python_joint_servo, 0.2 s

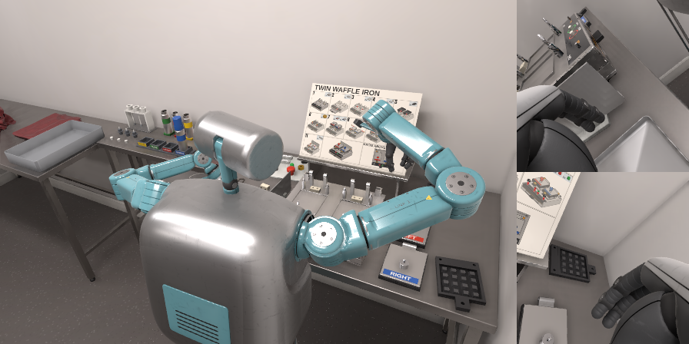R joints 128 59 -93 112 74 -105 85, 491 -338 293, 0 0 -100, 77 -64 0, 31, tips 15 24 124, 21 70 125, 4 70 125. L joints 55 66 -52 119 101 -67 -45, 391 217 59, 0 -2 -100, -5 100 -2, 96, tips 15 12 123, 24 -105 124, 6 -106 125. Torso joints 282. Base. Camera -520 -411 909, 74 41 -54, 43 -90 -9
right.servo_j([2.231, 1.038, -1.624, 1.957, 1.300, -1.833, 1.484])
right.gripper.move(0.031)
right.move_thumb(0.015, 0.024, 0.124)
right.move_index(0.021, 0.070, 0.125)
right.move_middle(0.004, 0.070, 0.125)
left.servo_j([0.960, 1.155, -0.913, 2.070, 1.755, -1.164, -0.792])
left.gripper.move(0.096)
left.move_thumb(0.015, 0.012, 0.123)
left.move_index(0.024, -0.105, 0.124)
left.move_middle(0.006, -0.106, 0.125)
torso.move(0.282)
base.move(0.000, 0.000, 0.000)

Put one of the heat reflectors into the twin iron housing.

right.gripper.move(0.032)
right.move_thumb(0.015, 0.023, 0.124)
left.servo_j([0.943, 1.155, -0.920, 2.063, 1.744, -1.148, -0.805])
left.move_index(0.023, -0.106, 0.124)
